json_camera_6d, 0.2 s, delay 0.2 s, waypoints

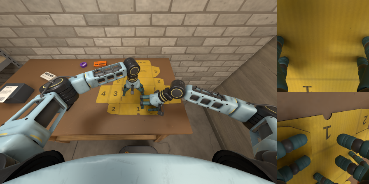R 35 88 547, -62 46 64, -79 -35 -51, 37, tips 19 -28 113, 19 26 112, -19 26 112, -19 -26 112. L -32 3 628, 0 57 82, -100 0 0, 112, tips 19 66 131, 19 -66 131, -19 -66 130, -19 66 131. Base. Head 0 55. Camera 1402, 0 -57 -82
{"right": {"position": [0.035, 0.088, 0.547], "rotation": [0.012, 0.819, -0.573, -0.786, -0.346, -0.512], "gripper": 0.037, "thumb": [0.019, -0.028, 0.113], "index": [0.019, 0.026, 0.112], "middle": [-0.019, 0.026, 0.112], "ring": [-0.019, -0.026, 0.112]}, "left": {"position": [-0.032, 0.003, 0.628], "rotation": [-0.002, 0.823, -0.567, -1.000, -0.001, 0.003], "gripper": 0.112, "thumb": [0.019, 0.066, 0.131], "index": [0.019, -0.066, 0.131], "middle": [-0.019, -0.066, 0.130], "ring": [-0.019, 0.066, 0.131]}, "base": [0.000, 0.000, 0.000], "head": [-0.002, 0.963]}

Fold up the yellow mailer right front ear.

{"right": {"position": [0.055, 0.070, 0.524], "rotation": [0.000, 0.820, -0.572, -0.788, -0.352, -0.505], "gripper": 0.040, "thumb": [0.019, -0.029, 0.113], "index": [0.019, 0.029, 0.112], "middle": [-0.019, 0.029, 0.112], "ring": [-0.019, -0.028, 0.112]}, "left": {"position": [-0.032, 0.006, 0.633], "rotation": [0.003, 0.826, -0.564, -1.000, 0.010, 0.010], "gripper": 0.112, "thumb": [0.020, 0.063, 0.132], "index": [0.019, -0.065, 0.132], "middle": [-0.019, -0.065, 0.131], "ring": [-0.019, 0.062, 0.132]}, "base": [0.000, 0.000, 0.000], "head": [-0.005, 0.962]}
